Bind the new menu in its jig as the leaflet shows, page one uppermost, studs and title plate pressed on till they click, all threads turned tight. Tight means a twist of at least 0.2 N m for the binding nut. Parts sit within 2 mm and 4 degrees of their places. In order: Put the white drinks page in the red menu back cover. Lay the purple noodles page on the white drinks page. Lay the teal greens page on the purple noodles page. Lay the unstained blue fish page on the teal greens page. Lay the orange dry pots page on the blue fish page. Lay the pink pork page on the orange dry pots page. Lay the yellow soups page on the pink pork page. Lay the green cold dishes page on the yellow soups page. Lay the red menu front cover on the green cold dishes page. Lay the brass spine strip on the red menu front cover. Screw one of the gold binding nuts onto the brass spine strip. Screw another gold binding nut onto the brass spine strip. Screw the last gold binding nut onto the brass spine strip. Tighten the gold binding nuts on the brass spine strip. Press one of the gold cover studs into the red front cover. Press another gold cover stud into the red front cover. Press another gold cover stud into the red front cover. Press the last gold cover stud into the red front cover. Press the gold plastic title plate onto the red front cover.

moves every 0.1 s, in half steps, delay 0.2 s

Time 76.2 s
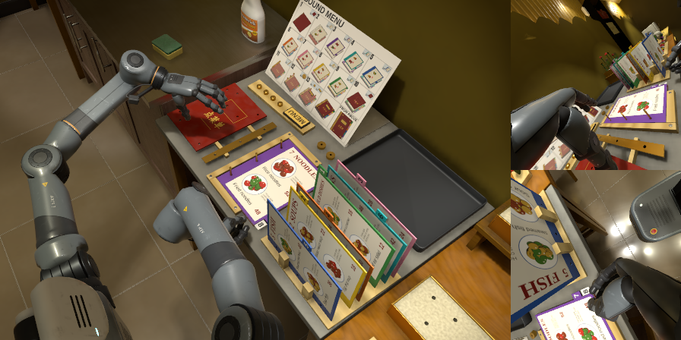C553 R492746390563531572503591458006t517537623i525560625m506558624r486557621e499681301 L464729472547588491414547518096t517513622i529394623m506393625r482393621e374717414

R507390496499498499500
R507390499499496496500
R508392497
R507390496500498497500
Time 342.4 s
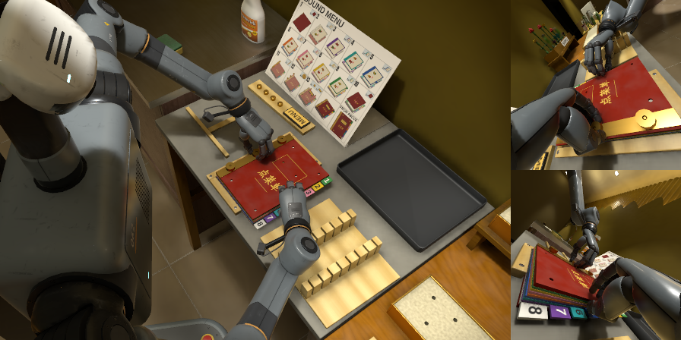C553 R520753415498576565498435576012t517532624i525561625m506561624r486561621e487704294 L500752454499600502417498555015t519468622i525438623m506436623r486458557e414651463

L503502506500564500500
L504502504501524501500
Rt502502500
L504500504500502500500
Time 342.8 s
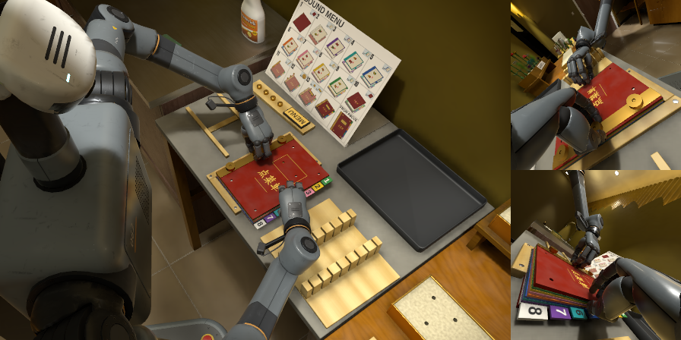C553 R520753415498576564498435576012t517532624i525561625m506561624r486561621e487704294 L499752454500600501444499583015t519468622i525438623m506436623r486458557e420655463

hold
hold
L504502504501542499500
L504502504501578499500
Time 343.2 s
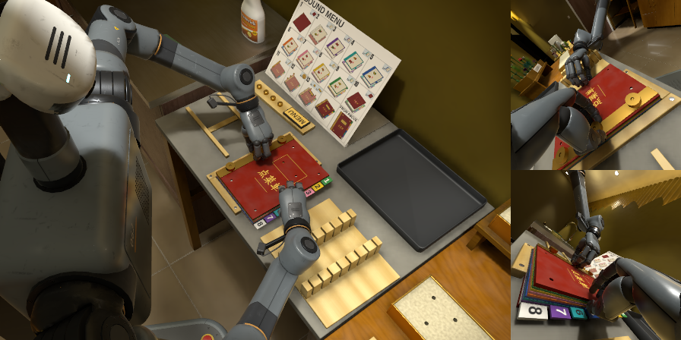C553 R520753415498576564498435576012t517532624i525561625m506561624r486561621e487704294 L499752454499600501446499584015t519468622i525438623m506436623r486458557e420655463

Rt501502499 L504502504500560500500
L506502503t499467484i499512495m500518491
hold
hold
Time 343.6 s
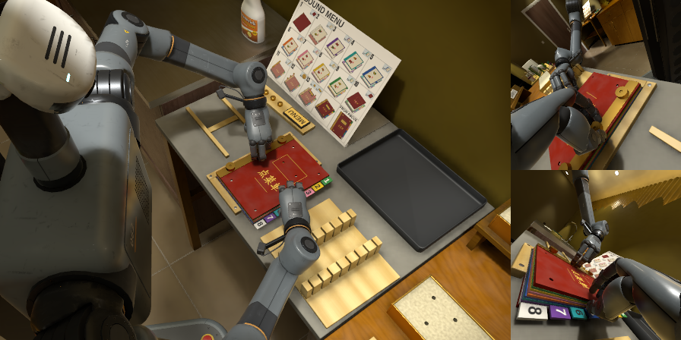C553 R520753415498576564498436576012t517532624i525561625m506561624r486561621e487704294 L499752455500600501480499598015t519468622i525438623m506436623r486458557e428659464

hold
Rt501503500
L504500501501508499500
L504502501501540499500t498467484i499512496
